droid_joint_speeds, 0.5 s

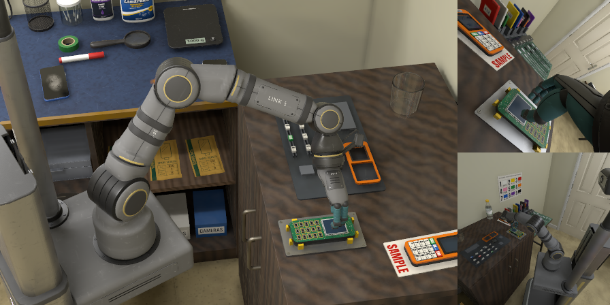R joints -15 33 -46 90 -15 65 94, 441 -253 60, 1 0 -100, -41 -91 0, 24, tips 13 21 104, 18 58 105, 3 58 105. Torso joints 492. Base. Camera -300 -1044 1305, 37 61 -70, 85 -53 -1

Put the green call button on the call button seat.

[0.00, 0.00, 0.00, 0.00, 0.00, 0.00, 0.00, 0.37, -0.001, -0.056, 0.000, -0.008, 0.058, -0.002, 0.002, -0.042, -0.066, 0.000, 0.000, 0.000, 0.000]
